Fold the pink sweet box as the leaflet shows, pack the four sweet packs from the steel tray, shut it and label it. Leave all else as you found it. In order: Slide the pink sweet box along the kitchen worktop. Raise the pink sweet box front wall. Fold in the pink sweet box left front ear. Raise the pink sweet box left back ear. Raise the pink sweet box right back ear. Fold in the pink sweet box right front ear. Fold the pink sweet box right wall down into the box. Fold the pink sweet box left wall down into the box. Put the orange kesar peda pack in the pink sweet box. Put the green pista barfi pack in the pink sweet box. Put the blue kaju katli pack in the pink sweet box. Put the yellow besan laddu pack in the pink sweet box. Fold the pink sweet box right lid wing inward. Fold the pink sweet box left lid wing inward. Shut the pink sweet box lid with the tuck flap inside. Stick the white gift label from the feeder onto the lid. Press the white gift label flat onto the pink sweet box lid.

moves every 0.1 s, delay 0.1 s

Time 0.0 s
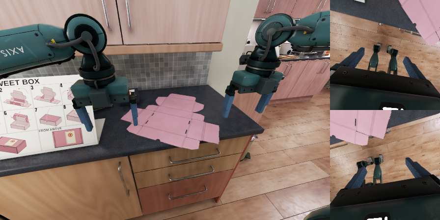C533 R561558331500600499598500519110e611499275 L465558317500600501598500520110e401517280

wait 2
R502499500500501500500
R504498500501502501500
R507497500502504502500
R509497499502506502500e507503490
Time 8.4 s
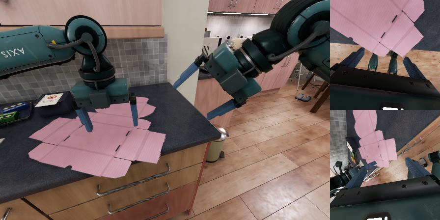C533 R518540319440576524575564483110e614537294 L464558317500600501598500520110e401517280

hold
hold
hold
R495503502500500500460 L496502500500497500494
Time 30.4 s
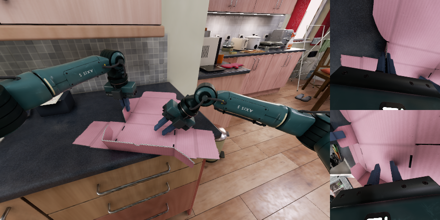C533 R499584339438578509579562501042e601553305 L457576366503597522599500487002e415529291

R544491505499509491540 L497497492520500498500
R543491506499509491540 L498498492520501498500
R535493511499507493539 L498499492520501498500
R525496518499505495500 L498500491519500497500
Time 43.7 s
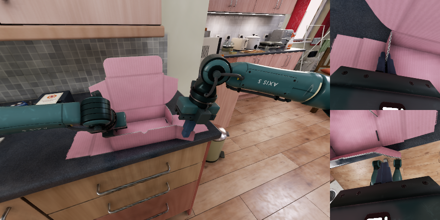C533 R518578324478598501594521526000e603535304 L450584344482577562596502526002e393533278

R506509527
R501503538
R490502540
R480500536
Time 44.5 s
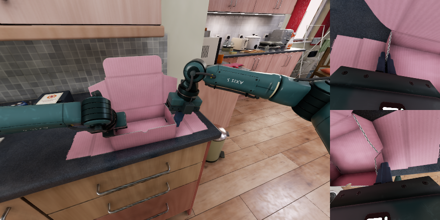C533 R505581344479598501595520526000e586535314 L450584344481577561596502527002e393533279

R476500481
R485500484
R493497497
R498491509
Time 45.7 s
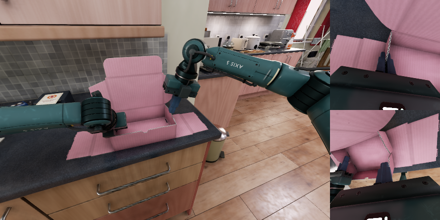C533 R513567351467594503593533517000e593533310 L450584344481577561596502527002e393533279

R547497519499508512500
R548497520499507511500e533508476
R547498519499507511500 L499504500501501498500
R543499518499506510500 L499503500502501494500
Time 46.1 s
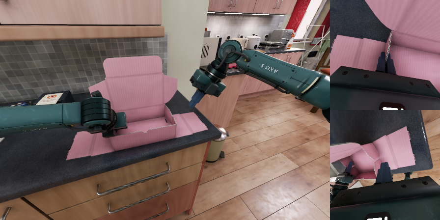C533 R533566359451587506587549507000e608537300 L450584344483577562596500527002e392533278

R533504516499505509500 L498503500503500490500
R523511513499504508500 L498502500503500488500
R512523510498502508500 L497502500503500487500
R503532508498501509500 L498502500503500489500
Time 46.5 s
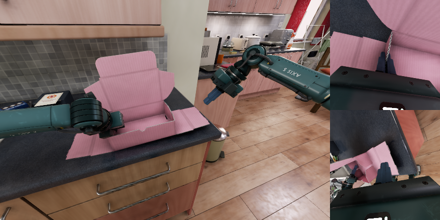C533 R544570364441580507580560501000e612542296 L449584344495576565595484526002e386536273

R495532505498500509500 L498502500502500493500
R489527502498500508500
R477521497497500509500
R468517494497500510500
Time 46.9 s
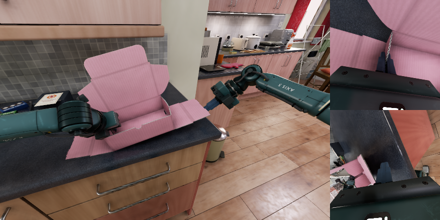C533 R539582365430572504572570498000e612548296 L449584344499575566594478526002e384538270

R470513494498500508500
R478509495499500505500e496504504
R488504497499500503500
R496501499
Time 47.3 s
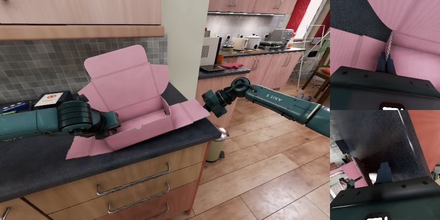C533 R529586363424565503565576497000e611551297 L449584344499575566594478525002e384538270

hold
hold
R495483499499500506500
R491467498498501511514 L500503501500500501500
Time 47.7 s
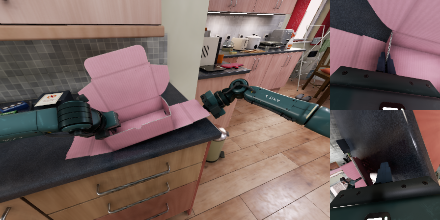C533 R528581362421561502561579496000e611551297 L449584344499575566594478525002e384538270

R490469498502503509500 L501503501499500505500
R490480499508505506525 L501503501497500509500
R489488500511507504500 L502504501496499512500
R485491499511508503522 L502505500496500514500
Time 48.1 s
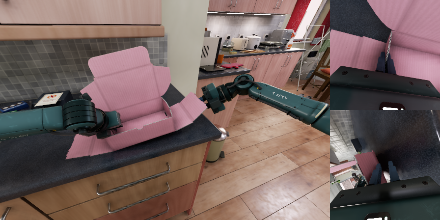C533 R523573362417553515554584500032e614550294 L450583344491576565596489526003e387536274

R481494498511507502500 L502507499496500513500
R480495499512508502522 L500507500496500511500
R476494498512508502500 L500507500497500507500
R471494497511508502521 L499507500498500505500
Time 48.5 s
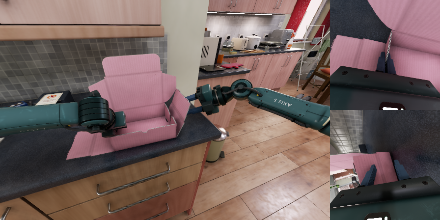C533 R516571361418548531552585507058e615550292 L450583345482576562596501527002e393533279

R469496496510507501500e493491509
R470499496510507500500
R474498496507505500500
R478496495 L499507499
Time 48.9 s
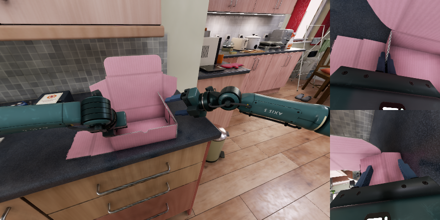C533 R504570359421542545553584514072e612547297 L450583345481576562596502527002e393533279

R486497497
hold
hold
R497504500502499493492
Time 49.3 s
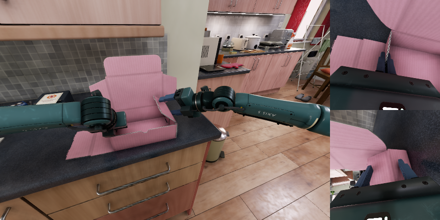C533 R501569358422542546553584514072e610547298 L450583344481576562596502527002e393533279

R496508501504498485485
R496510501504499481500
R496510500504499480487
R497510500505500480500
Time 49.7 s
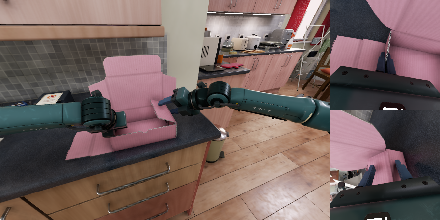C533 R500571359435558549574564521051e606543302 L450583344480576562596502527003e393533279

R496510500505499481491
R498511500504500481500e484487512
R498511500503500481489
R500512501503500481500
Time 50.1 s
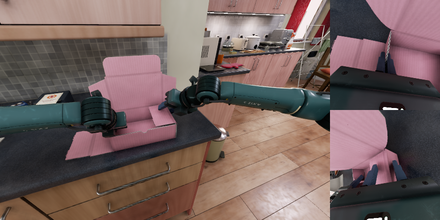C533 R500573359453570555588540525034e599538307 L450583344480576562596503528003e393533279

R500512501504499481500
R501515501504499480497
R502518501503500480500
R503520501503500480503
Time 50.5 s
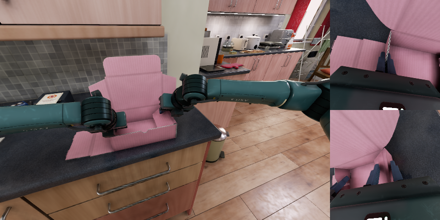C533 R501577359470575559595516527031e591533312 L450583344481576562596502527003e393533279

R505518502504500480500
R506514503504501481500
R506509503503501483492
R506505503503501486500
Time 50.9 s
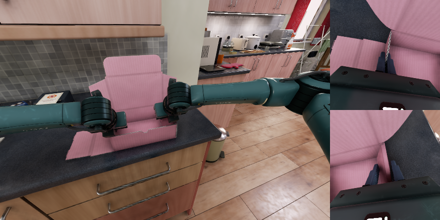C533 R502581359491576565595487528031e582531315 L450583344481576562596502527003e393533279

R506503502502501489478
R507503503501501493500
R505503503500501496490
R501504501498501502491
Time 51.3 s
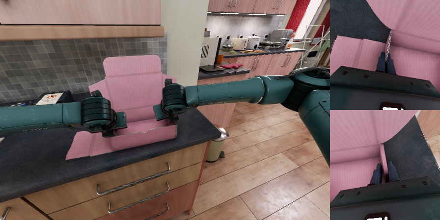C533 R503581360495575566594482528017e581530316 L450583344481576562596502527002e393533279

R499504501496501508491
R498501500496501512483
R498501500497501511500
R498501501498501506500
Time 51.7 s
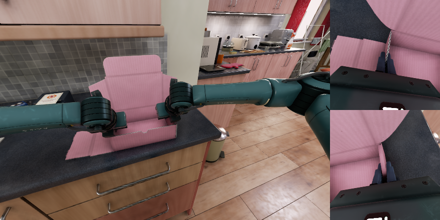C533 R503581359482577562596499528009e587533314 L450583344481576562596502527002e393533279

hold
hold
R499507501500501500497
R500512501
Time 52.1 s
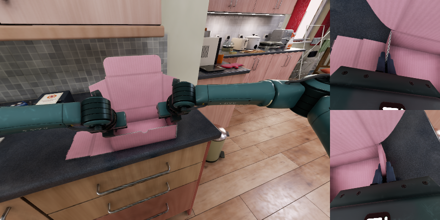C533 R503581360482576562596500527009e587533314 L450583345481576562596502527002e393533279

R500515501
R500519501499500500507
R500521501
R500516501
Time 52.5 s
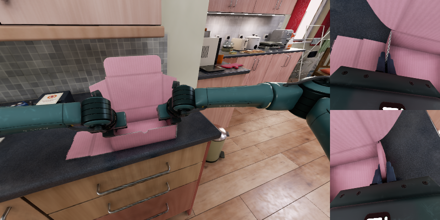C533 R503584360482577562596500528010e587534314 L450583345481576562596502527002e393533279

R500515501
R500515502500500500510
R500516502500500500504
hold
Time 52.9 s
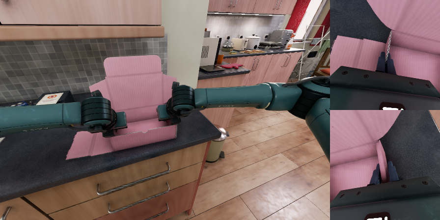C533 R503584360482578561596500528017e587534314 L450583345481576562596502527002e393533279

R501515502
R501515503
R501516503
R501515503
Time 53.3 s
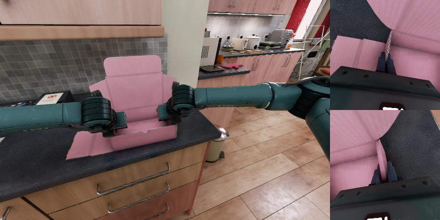C533 R503585359482578560596500528014e587535314 L450583345481576562596502527002e393533279

R501510503
R501506503503501500497
R500504503
R500504503502500500497
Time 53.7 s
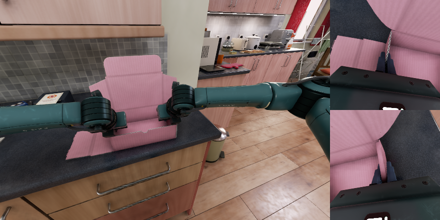C533 R503584359483578561596500527010e587534314 L450583345481576562596502527002e393533279

R500504502
hold
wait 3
R499505502502500499497 L500505500499501502535
R499507502503500498497 L500501501498501501500
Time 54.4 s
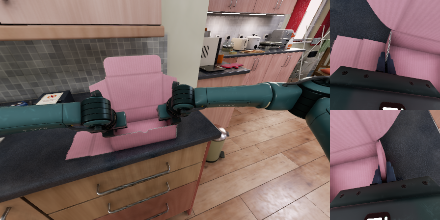C533 R503584359484578561596499528009e586534314 L450584344481576562596503526008e393533279

R499507502502500499497 L499492502495500498500
R500507502502501499497 L499483504492499495500
R500507502502501499497 L506487505491499495500
R500507502502500499497 L515495506492499497500
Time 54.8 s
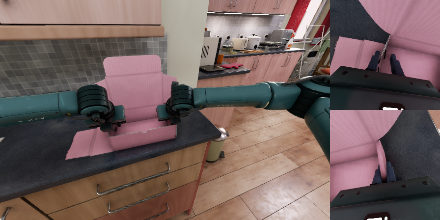C533 R503584359484578561596498528009e586534314 L452579346485584553596500527038e394531279

R500507502502500500497 L525500512494500499500
R500507502502500499497 L529500518496500499500
R499507502502500499497 L525501519497500499500
R499507502502500500497 L516501516
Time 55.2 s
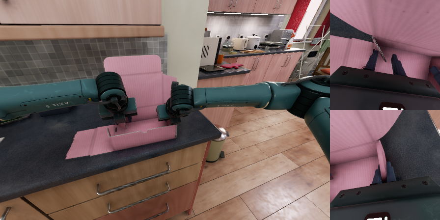C533 R503584359484578561596498527009e586534314 L461578351486587548596500528038e404530287

Re500499500 L508498504
L505494491
R499507502502500499497 L501488483
R500507502502500499497 L498484481500500500462
